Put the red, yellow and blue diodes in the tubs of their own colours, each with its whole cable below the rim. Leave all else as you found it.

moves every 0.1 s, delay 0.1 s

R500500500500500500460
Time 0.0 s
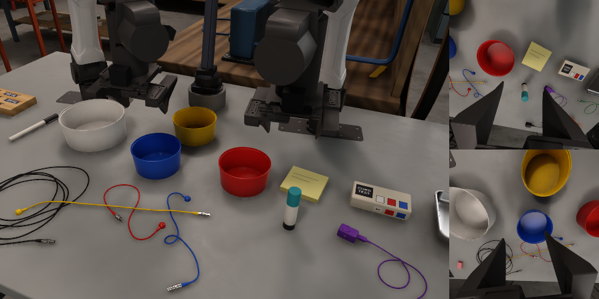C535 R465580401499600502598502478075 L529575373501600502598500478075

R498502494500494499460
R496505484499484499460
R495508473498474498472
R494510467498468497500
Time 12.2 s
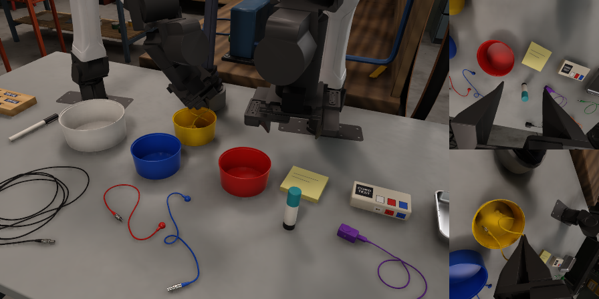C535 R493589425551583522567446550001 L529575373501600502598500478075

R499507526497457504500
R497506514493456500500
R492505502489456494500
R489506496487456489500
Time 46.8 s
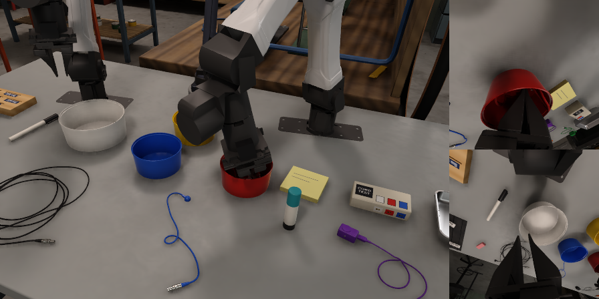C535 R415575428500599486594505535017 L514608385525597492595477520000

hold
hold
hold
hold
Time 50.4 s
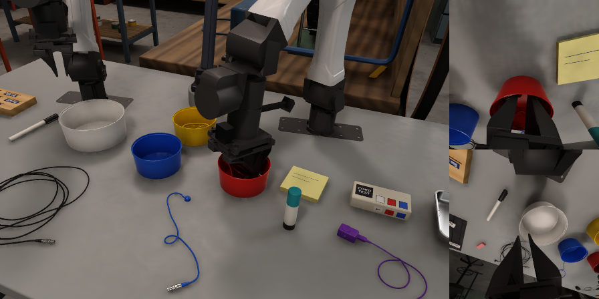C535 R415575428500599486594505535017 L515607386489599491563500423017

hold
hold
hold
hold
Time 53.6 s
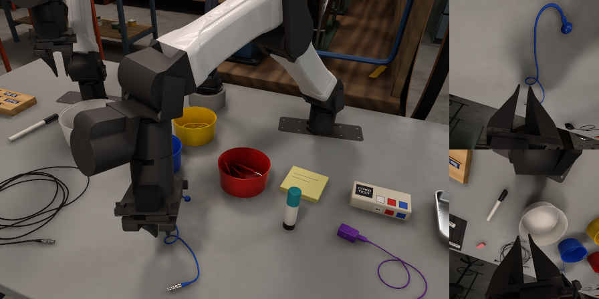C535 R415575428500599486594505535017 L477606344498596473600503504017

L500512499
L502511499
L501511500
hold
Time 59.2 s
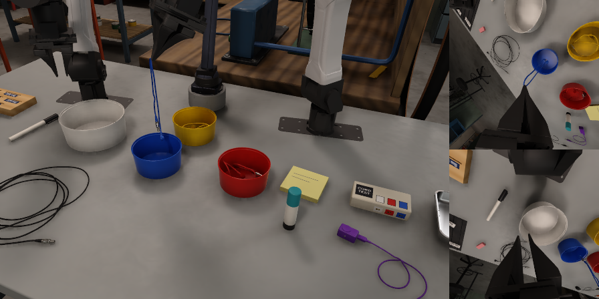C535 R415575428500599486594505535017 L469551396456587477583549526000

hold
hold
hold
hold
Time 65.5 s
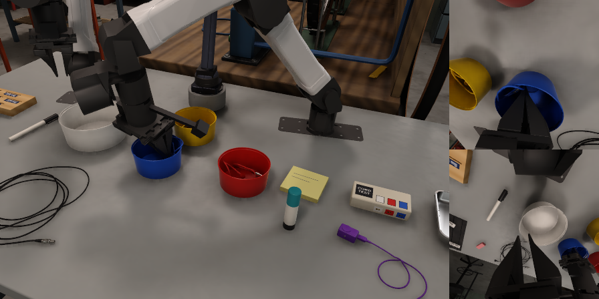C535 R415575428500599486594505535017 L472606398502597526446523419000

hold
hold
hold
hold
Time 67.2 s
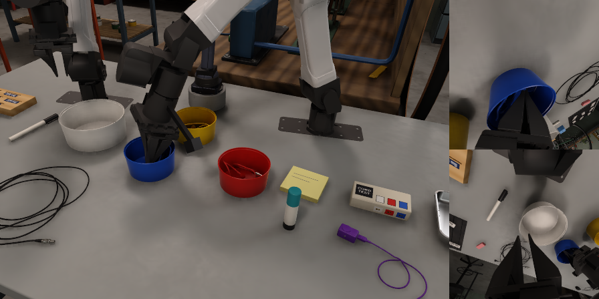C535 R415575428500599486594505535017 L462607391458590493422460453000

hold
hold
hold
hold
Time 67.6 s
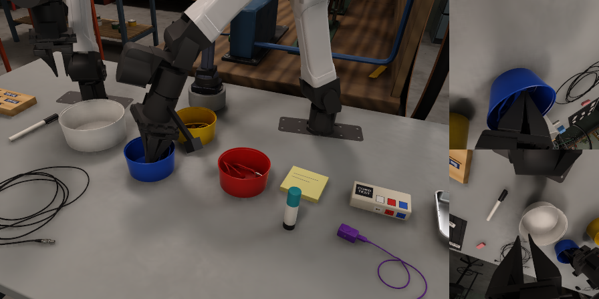C535 R415575428500599486594505535017 L462607391458590493422460453000

hold
hold
hold
hold
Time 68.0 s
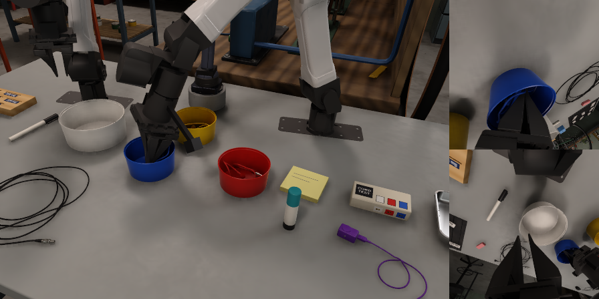C535 R415575428500599486594505535017 L462607391458590493422460453000

hold
hold
hold
L501501501500501500517
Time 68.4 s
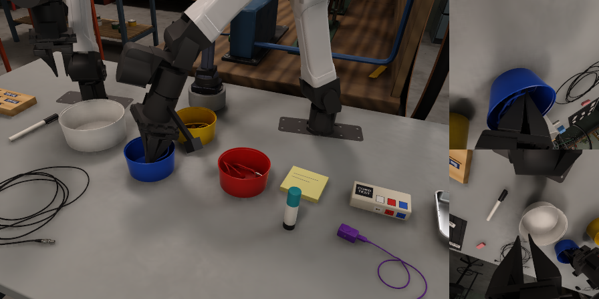C535 R415575428500599486594505535017 L462607391458590493422460453000

hold
hold
hold
L505499503
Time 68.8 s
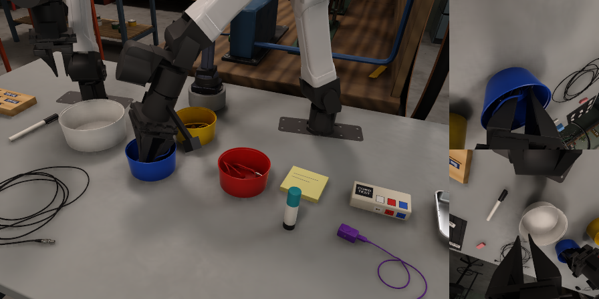C535 R415575428500599486594505535017 L461606390456590492422458453017

L505488503
L503475502501499498500
L501463501501496499500
L502462501503491498500
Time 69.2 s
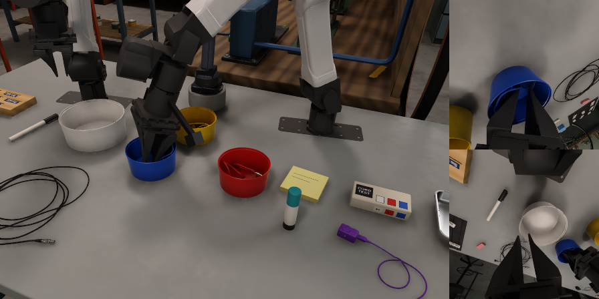C535 R415575428500599486594505535017 L463601391459591493421461452017

L507468501507482495500
L510476502511475493500
L511485504512471491500
L513491504513470490500
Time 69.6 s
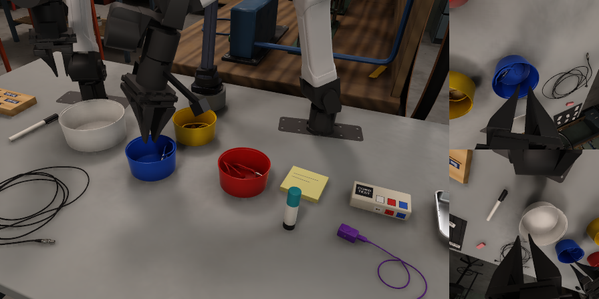C535 R415575428500599486594505535017 L466589392468594494435473429017

L514494502513470490500
L513494501512471490500
L511494501510475491500
L507496502507482494500
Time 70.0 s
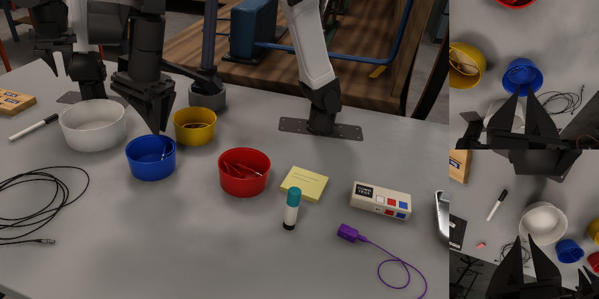C535 R415575428500599486594505535017 L470587393481598499462492408017

L504498501504489497500
hold
hold
hold
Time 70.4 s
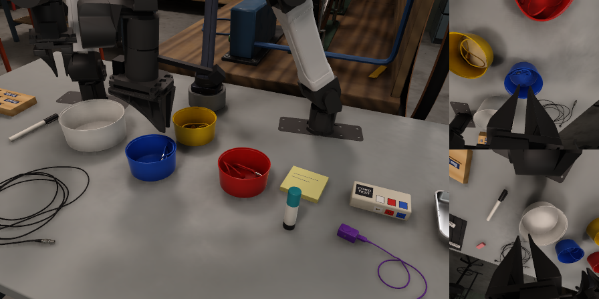C535 R415575428500599486594505535017 L472585393486599502478499402017

L502510501501491498496
L504519502501482496500
L506526503500478494500
L505527502500479495500
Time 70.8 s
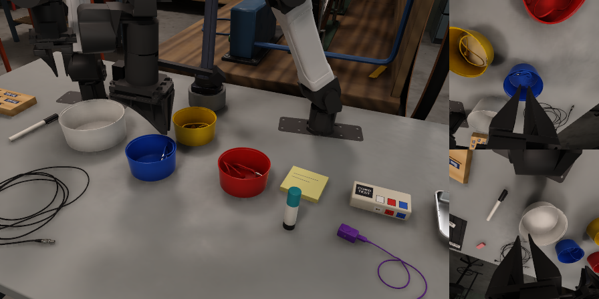C535 R415575428500599486594505535017 L473590394489599501493500400013

L504524500500486497500
L501522501500494498500
L499521500500498499500
L498521499
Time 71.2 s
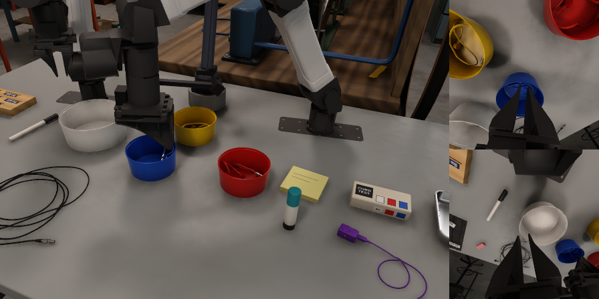C535 R415575428500599486594505535017 L474598394492600499509500400013

L498522501
L499519499
L499502499
L499482500
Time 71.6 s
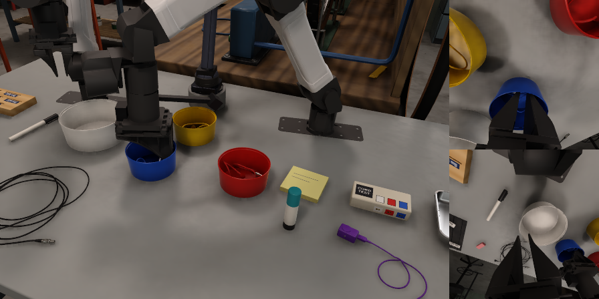C535 R415575428500599486594505535017 L473605394492600499509500400013

L499467500
L501459500
L510455501499502500500
L522456504498506500500
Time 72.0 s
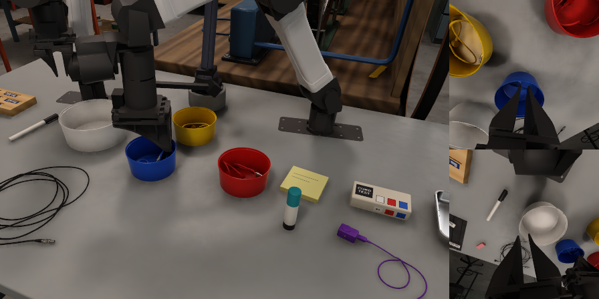C535 R415575428500599486594505535017 L474593394494600500509500400013

L538467508498510501500
L550479510497513501500
L558488511497514500500
L560491511497514499500
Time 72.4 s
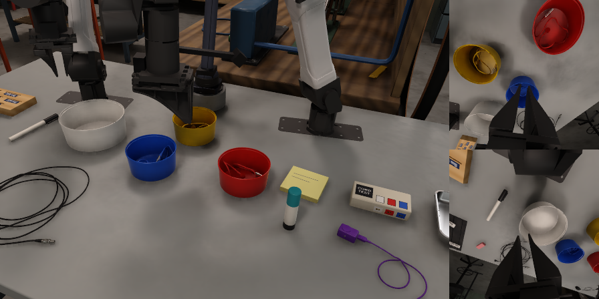C535 R415575428500599486594505535017 L489581397493600497495497400013

L562492511497514499500
L560492511496514500500
L553494510497513500500
L544495508498511500500
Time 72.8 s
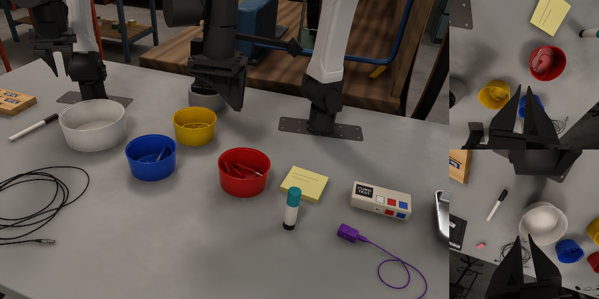C535 R415575428500599486594505535017 L510578401492600495478493403013

L527498505
hold
L502501500
hold
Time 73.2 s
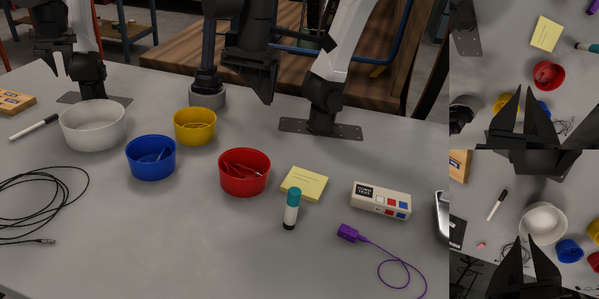C535 R415575428500599486594505535017 L522576403492599494469491405013

hold
L501500500
hold
hold
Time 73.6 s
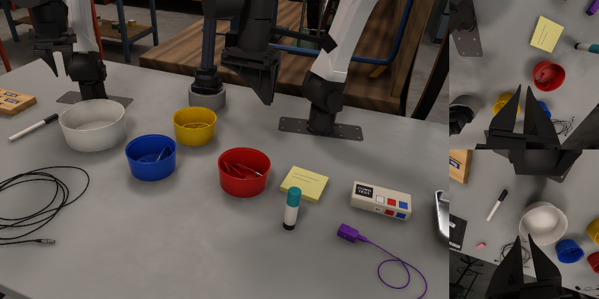C535 R415575428500599486594505534017 L522576403492599494469491405013

hold
hold
hold
hold
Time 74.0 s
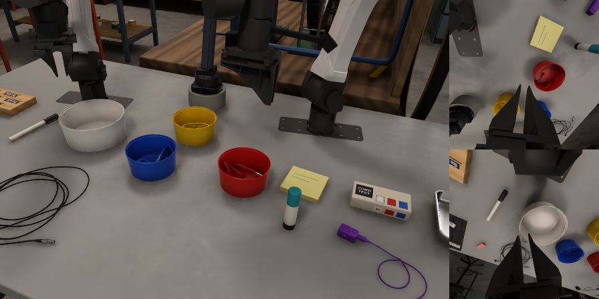C535 R415575428500599486594505535017 L522576403492599494469491405013

done
